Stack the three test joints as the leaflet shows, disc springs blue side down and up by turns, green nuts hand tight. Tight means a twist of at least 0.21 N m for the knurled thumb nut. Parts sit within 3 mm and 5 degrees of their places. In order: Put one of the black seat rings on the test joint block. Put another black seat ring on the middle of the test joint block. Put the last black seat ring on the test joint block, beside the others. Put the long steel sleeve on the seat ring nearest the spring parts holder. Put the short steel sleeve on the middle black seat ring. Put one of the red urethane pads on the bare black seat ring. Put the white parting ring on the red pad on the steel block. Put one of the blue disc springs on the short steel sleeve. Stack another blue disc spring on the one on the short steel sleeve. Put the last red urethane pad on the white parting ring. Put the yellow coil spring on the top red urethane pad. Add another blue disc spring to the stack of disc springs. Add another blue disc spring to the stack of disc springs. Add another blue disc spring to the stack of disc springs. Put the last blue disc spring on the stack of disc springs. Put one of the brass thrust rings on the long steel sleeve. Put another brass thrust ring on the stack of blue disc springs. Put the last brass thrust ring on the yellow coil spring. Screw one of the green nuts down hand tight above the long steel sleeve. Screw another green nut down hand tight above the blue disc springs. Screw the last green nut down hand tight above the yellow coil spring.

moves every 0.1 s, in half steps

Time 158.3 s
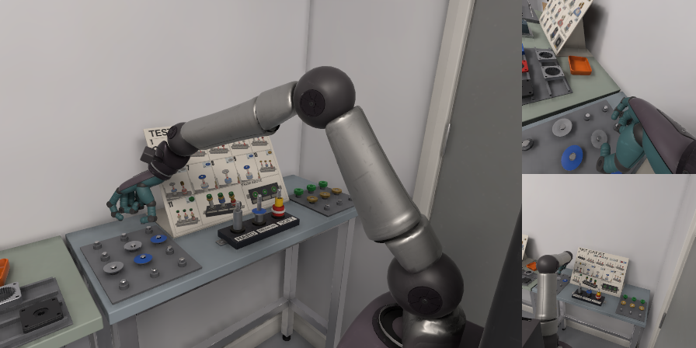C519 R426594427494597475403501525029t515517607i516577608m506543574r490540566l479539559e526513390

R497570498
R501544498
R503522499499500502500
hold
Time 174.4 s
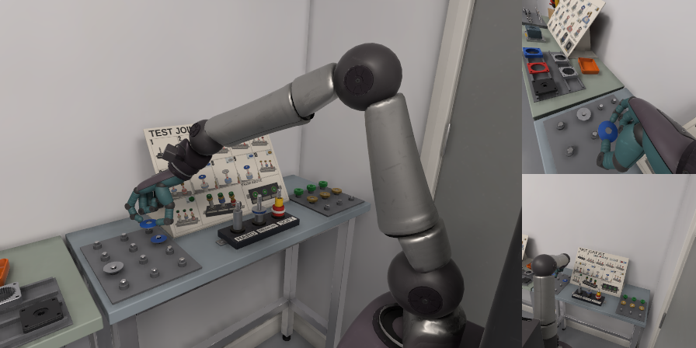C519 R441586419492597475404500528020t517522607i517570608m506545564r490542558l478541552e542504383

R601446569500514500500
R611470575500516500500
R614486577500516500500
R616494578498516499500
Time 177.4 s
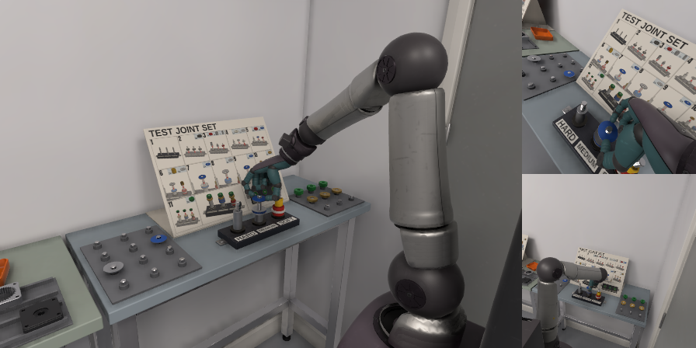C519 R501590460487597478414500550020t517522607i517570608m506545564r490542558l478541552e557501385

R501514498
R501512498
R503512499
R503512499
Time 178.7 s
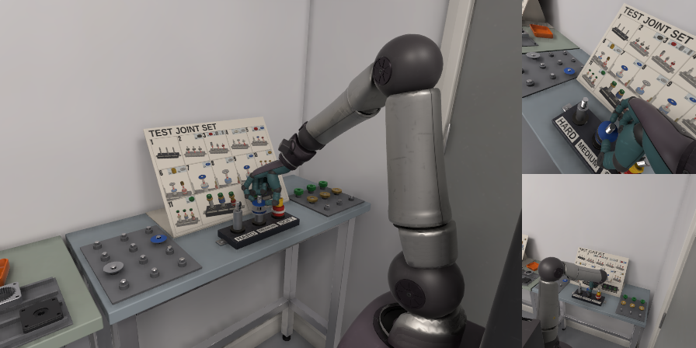C519 R501593460487597478414500550020t516522607i517570608m506545564r490542558l478541552e557501387

R501510498
R501520498
hold
R503510499
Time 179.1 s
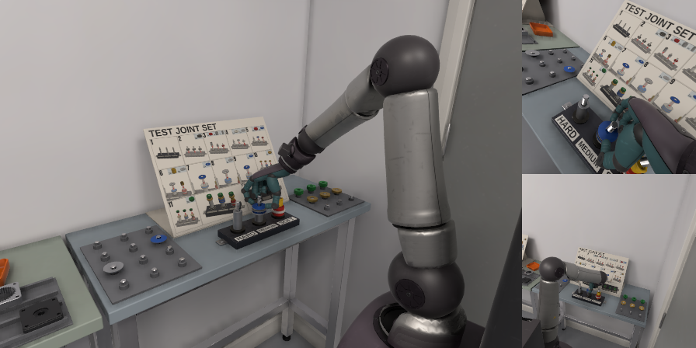C519 R501595460487597478414500550020t516522607i517570608m506545564r490542558l478541552e556501388

hold
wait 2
Rt499502499i500497499
Rt500499500i500499500
Rt500498500i500502500
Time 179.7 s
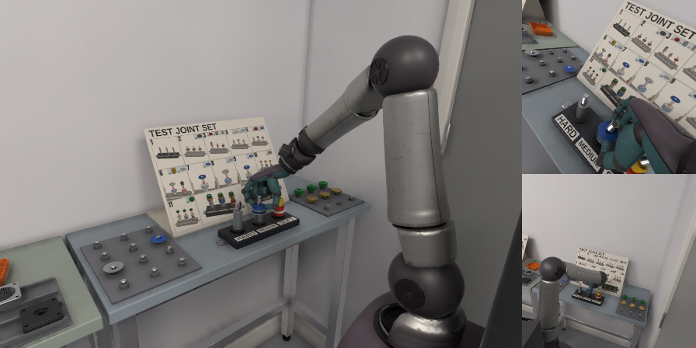C519 R501595460487597478414500550021t516522607i517570608m506545564r490542558l478541552e556501388

Rt500495500i500505500
Rt499493501i499509500m500499503r500500502l500500502
Rm500499506r500498503l500500503
Rm500499507r500497504l501498505
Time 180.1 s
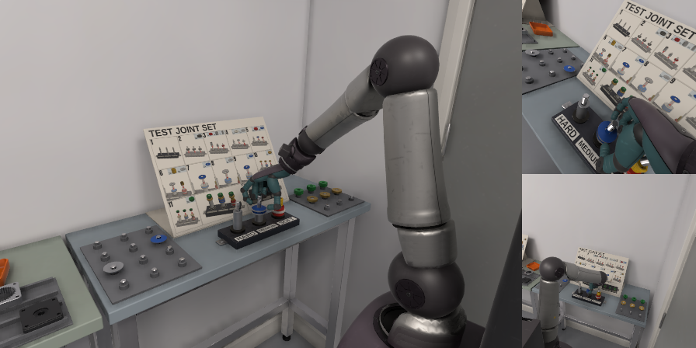C519 R501595460487597478414500550031t516515608i516578608m506544567r490541559l478541554e556501388

Rm500500506r500498503
Rm500500504
Rt501501500r500500502l500500502
R501490498r500500502l500500502
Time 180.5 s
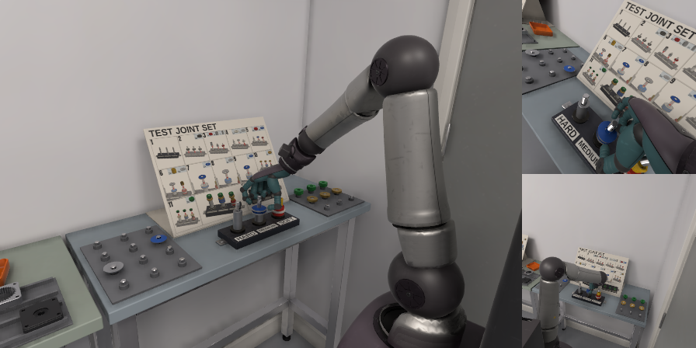C519 R501595460487597478414500550032t516515608i516579608m506543573r490539563l479539558e556501388

R501476498m500500501
R501452498r500501501
R501426498r500501501
R486412489r500501501
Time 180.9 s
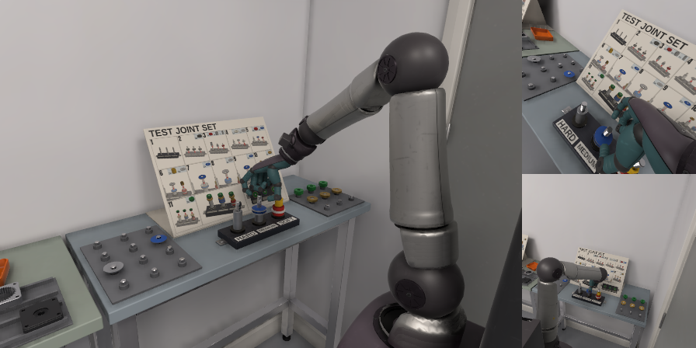C519 R501587460487597478414499550031t516515608i516579608m506543574r490540565l479539559e558501385

R460410470500498500500r500501501
R431428449500496500500
R410450433500492500500
R399474424498492499500
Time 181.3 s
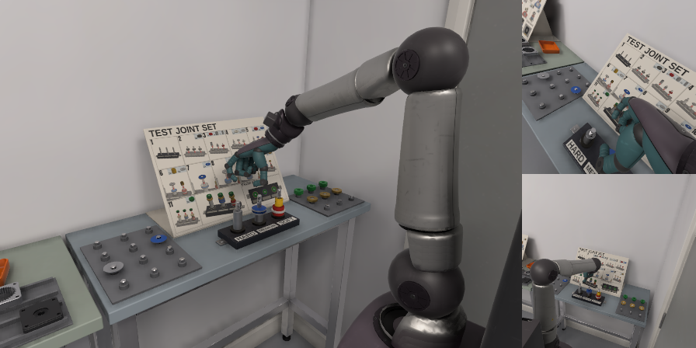C519 R489576451488597478412500548031t516515608i516579608m506543574r490540566l479539559e561499379

R391486422500490500500
R390494419500488500500
R390498419500488500500
R392498420499488502500
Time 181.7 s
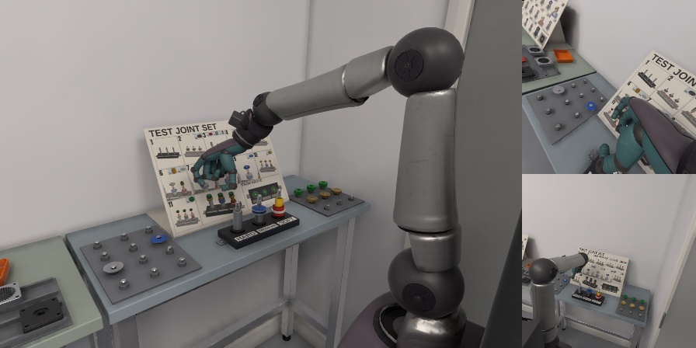C519 R472575440489597477410500543031t516515608i516579608m506543574r490540566l479539559e559499378

R392498420499486502500
R391498422499486502500
R392500420500486500500
R390500419502488501500
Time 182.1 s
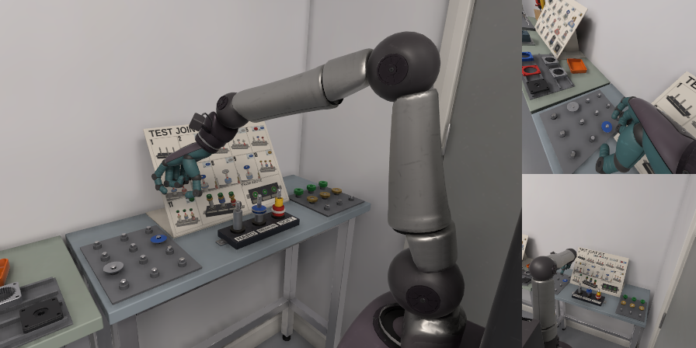C519 R451575425492597475406501534031t516515608i516579608m506543574r490540566l479539559e552501380

R392504420502488501500
R394514421501488503500e432520499
R398532426499490502500
R410558433499490502500
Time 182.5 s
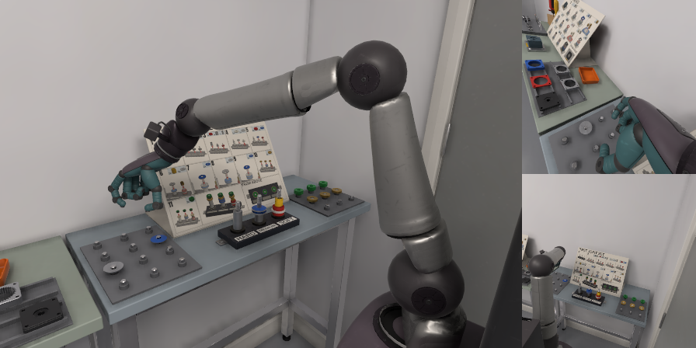C519 R435577413493597475404500529031t516515608i516579608m506543574r490540566l479539559e541504380

R427584447499492502500
R451600462
R472602477
R487588487
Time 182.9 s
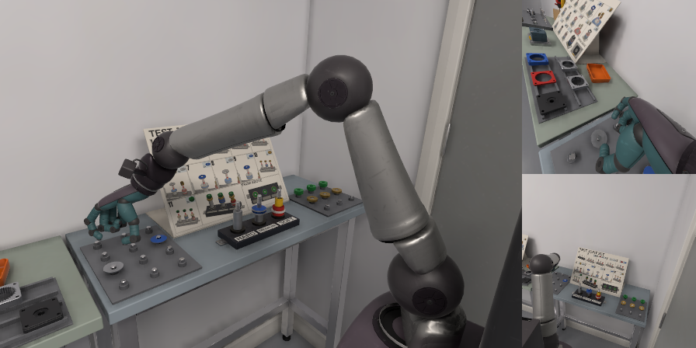C519 R424595405494597475403500525031t516515608i516579608m506543574r490540566l479539559e530509382

R496568495
R501544498
hold
R503506502
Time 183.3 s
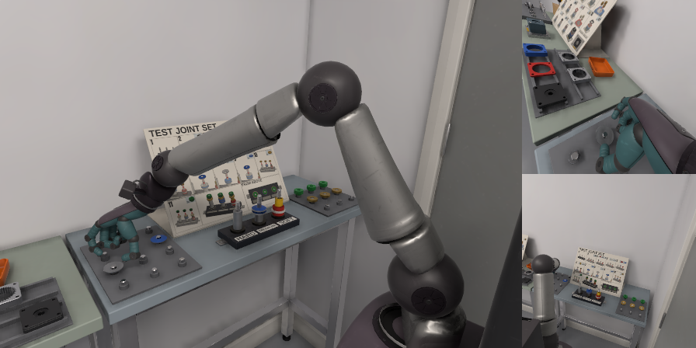C519 R423602405493597475403500525031t516515608i516579608m506543574r490540566l479539559e527511385

hold
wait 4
R503510499t500501500i500498500
R503522499t500504500i501495499m500500497r500500498l500500498
R503530499t500501500i500498500m500501500r499500500l501500500
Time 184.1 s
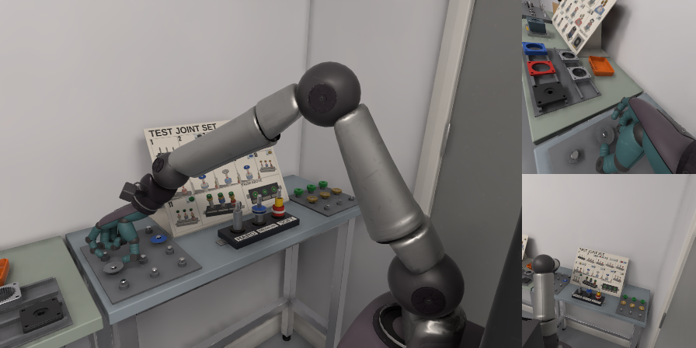C519 R423604405493597475403500525029t516516608i516577608m506543574r490540565l479539559e527512385

R503528499t500500499m500500501r500500501l500500501
R503520499
R503510502i500501500
hold
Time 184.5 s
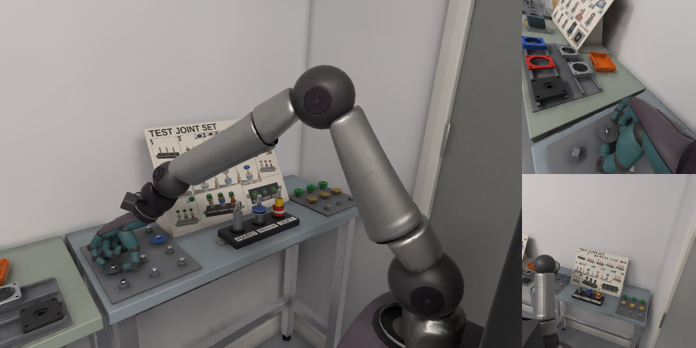C519 R423608405493597475403500525029t516517607i516577608m506543574r490540566l479539560e525513387

hold
hold
Rt500505500i500494500
Ri500499500
Rt500504499i500496499m500500498r500500498l501500498
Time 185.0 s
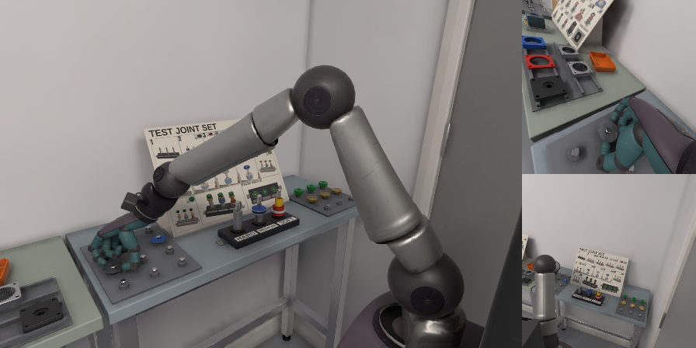C519 R424608405493597475403500525025t516519607i516574608m506543574r490540566l478539560e525513387

Rt501503499i501495500m500501500r499500500l501500500
Ri501495500
Ri500495500m500500501r500500501l500500501
Rt499498500i500499500
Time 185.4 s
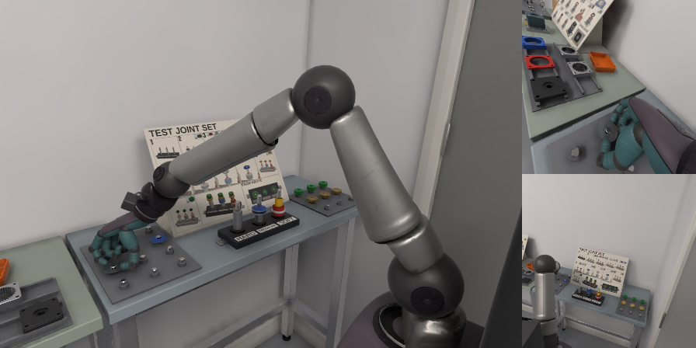C519 R424608405493597475403500525021t517522606i517570608m506544574r490540566l479539560e525513387

Rt499501500i500497499m500499498r500500498l500500498
Rm500500497r500500497
Rt500504499i500496498m500500497l501500497
Ri501495499m500500497r500500497
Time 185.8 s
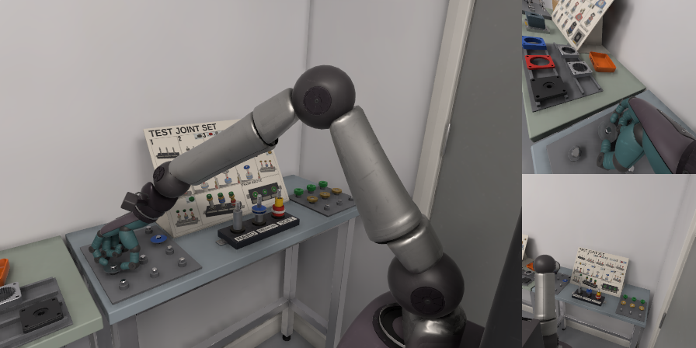C519 R424608405493597475403500525020t516522607i517570607m506544572r490540564l479539558e525513387

Rm500500497r500500497l501500498
Rm500500497r500500497l500500498
Rm500500497r500500497l500500498
hold
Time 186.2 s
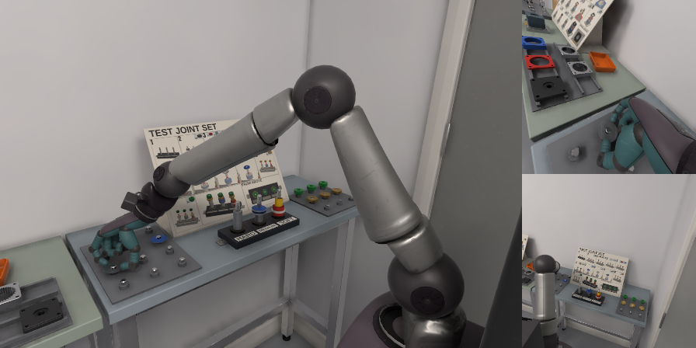C519 R424608405493597475403500525020t517522607i517570608m506544568r490540560l479539555e525513387

R500494500m500500497r500501498l500501498
R500486500
R502468501
R503446502m500501499r500501499l500501499
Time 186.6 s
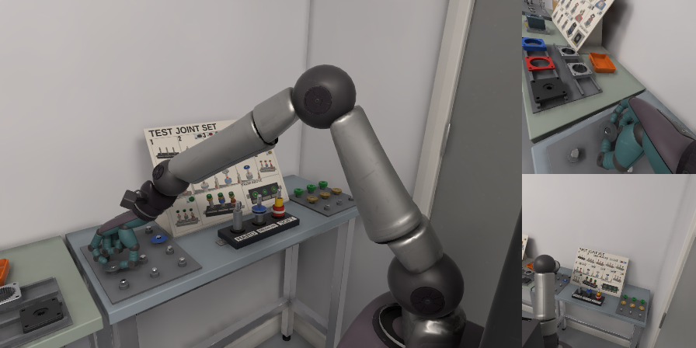C519 R423606405493596475403500525020t517522607i517570608m506544565r490541558l479540553e526512386

R508422505
R519400512
R537390524500502500500
R560392540500506500500
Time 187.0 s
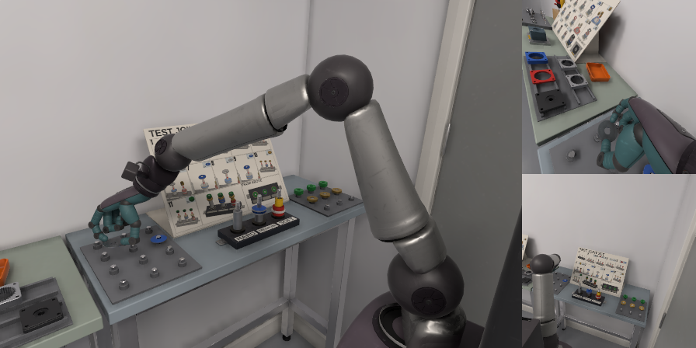C519 R426591407493597475403500526020t517522607i517570608m506545564r490542558l478541552e532508383

R582412557500510500500e569468480
R600438570500512500500
R610464577500514500500
R615482580501514498500
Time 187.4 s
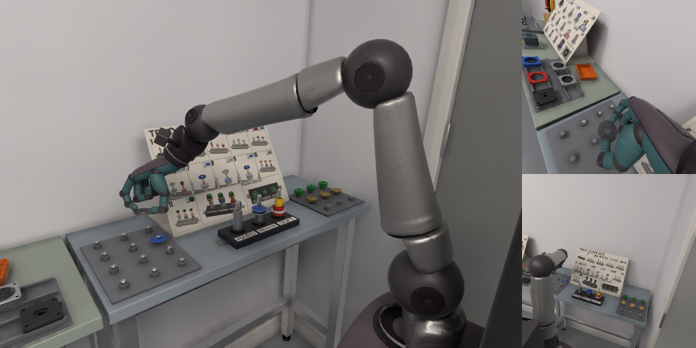C519 R438580415491597475405499531020t517522607i517570608m506545564r490542558l478541552e545503380

R617494581501514498500
R618498582498514499500
R617498584498514499500
R617498584500514500500
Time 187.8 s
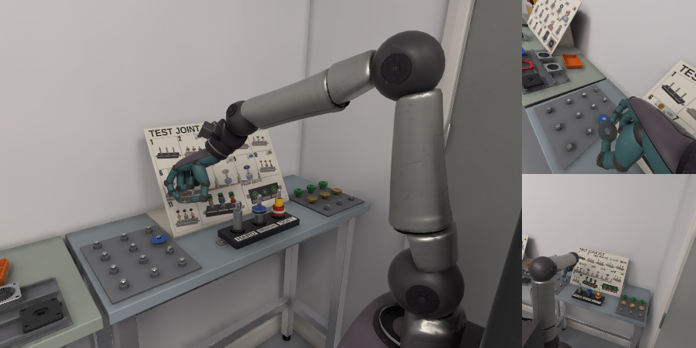C519 R458579429489597476408500539020t517522607i517570608m506545564r490542558l478541552e554500380

R618498582500514500500
R618500582500514500500
R617500581500512500500
R617502581501510498500
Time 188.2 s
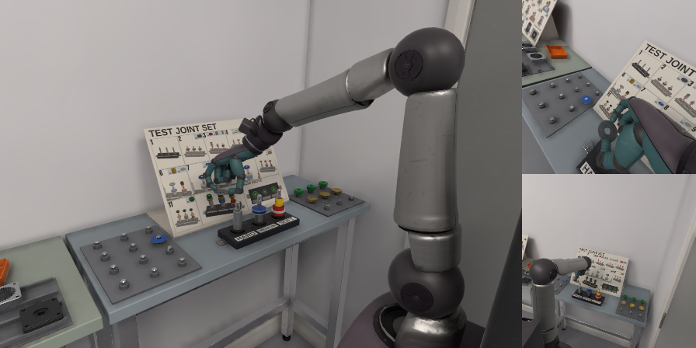C519 R480579445487596477412499547020t517522607i517570608m506545564r490542558l478541552e560499379

R612506578501508498500
R602510571
R581518556
R555524537
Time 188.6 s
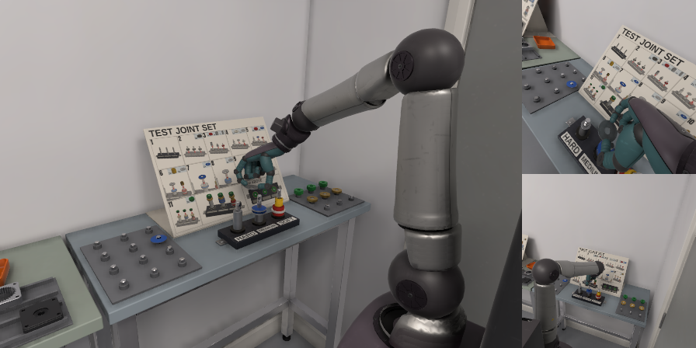C519 R496580457487597478414500550020t517522607i517570608m506545564r490542558l478541552e561500382

R530524519
hold
hold
hold
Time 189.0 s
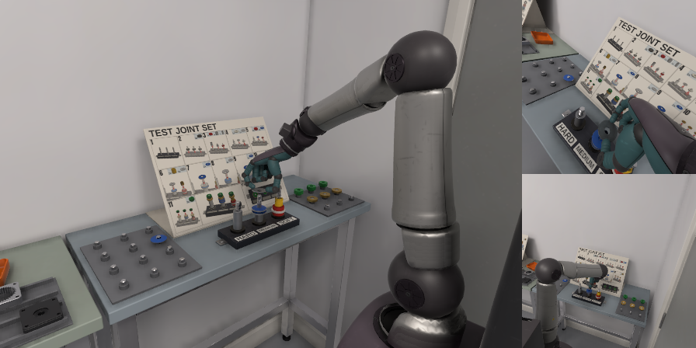C519 R501583460487597478414500550020t517522607i517570608m506545564r490542558l478541552e560500384

R503500499
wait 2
R501502498
R501506498
R501510498
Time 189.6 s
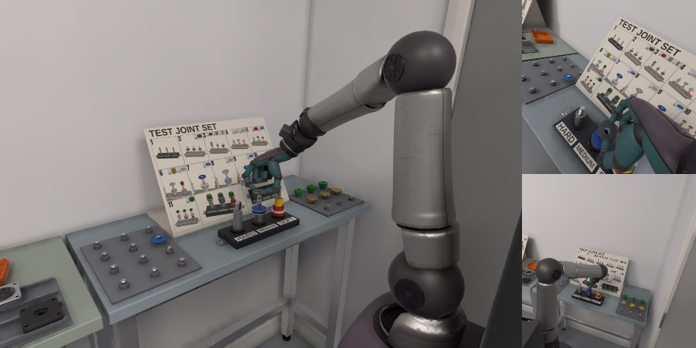C519 R501584460487597478414500550020t517522607i517570608m506545564r490542558l478541552e560500384

R502512501
R502514501
R503514499
R501514498
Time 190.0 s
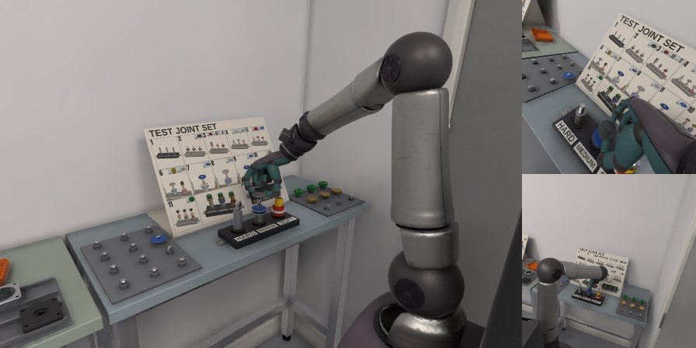C519 R501587460487597478414500550020t517522607i517570608m506545564r490542558l478541552e559500385

R503514499
R503514499
R503512499
R501512498
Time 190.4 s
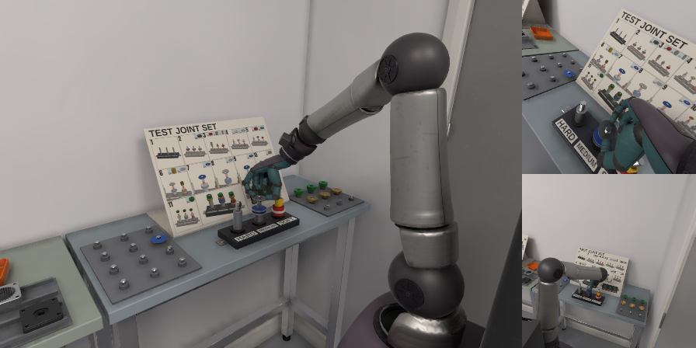C519 R501589460487597478414500550020t517522607i517570608m506545564r490542558l478541552e558501386

R501512498
R501514498
R503514499
R503514499
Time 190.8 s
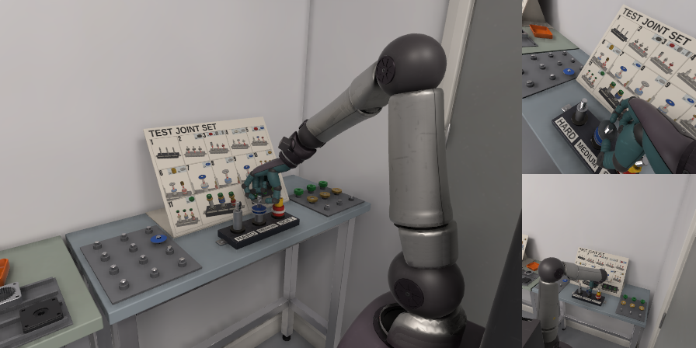C519 R501592460487597478414500550020t517522607i517570608m506545564r490542558l478541552e558501387

R502514501
R500512500
R501512498
R501508498
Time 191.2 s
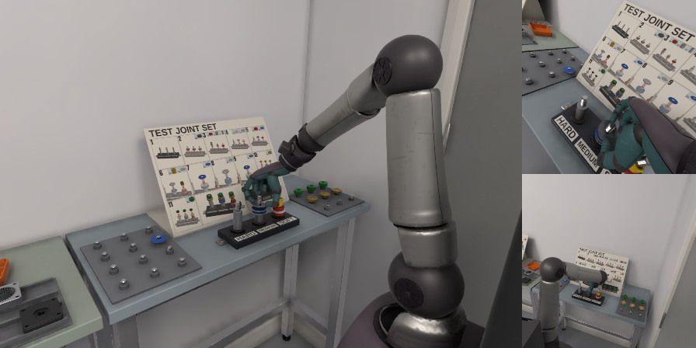C519 R501594460487597478414500550020t517522607i517570608m506545564r490542558l478541552e557501388

hold
hold
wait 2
Rt500502500i500497499
Rt500501500i500499500
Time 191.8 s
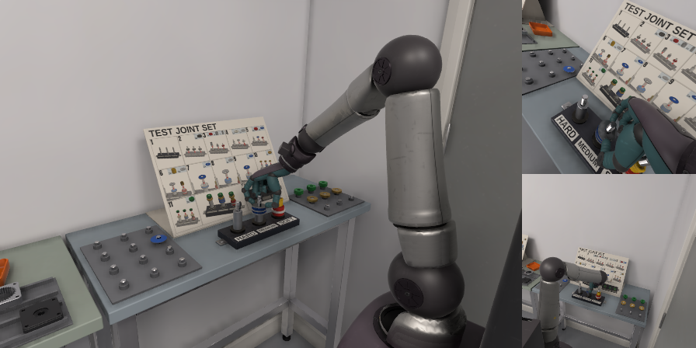C519 R501595460487597478414500550020t517522607i517570608m506545564r490542558l478541552e557501388

Rt500498500i500502500
Rt499495500i500504500
Rt499491502i499510500m500500502r500499502l500499501
Rt499494501i499508500m500499505l501498503
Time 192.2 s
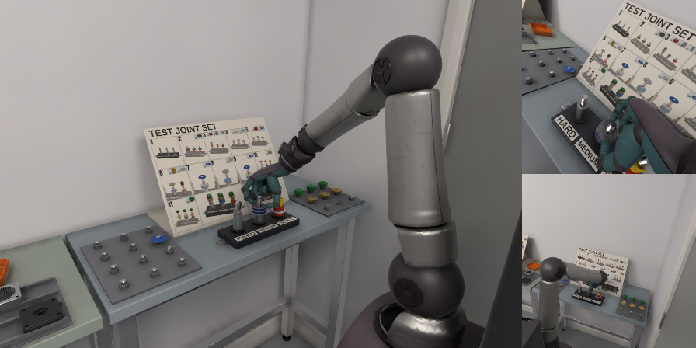C519 R501595460487597478414500550027t516517607i517574608m506545565r490541558l478541552e557501388

Rm500499507r500497503l501498503
Rt500500499m500500506r500499505l500499505
Rm500500504l500500504
Rm500500503r500501503
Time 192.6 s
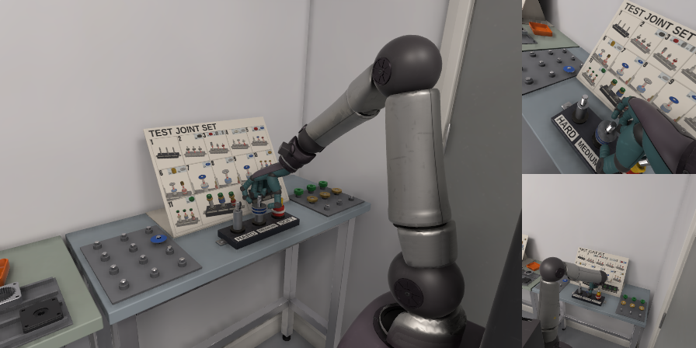C519 R501595460487597478414500550032t516515608i516579608m506544572r491539563l479539557e557501388

R503490499r500500502l500500502
R503474499r500500502
R501450498
R497422498
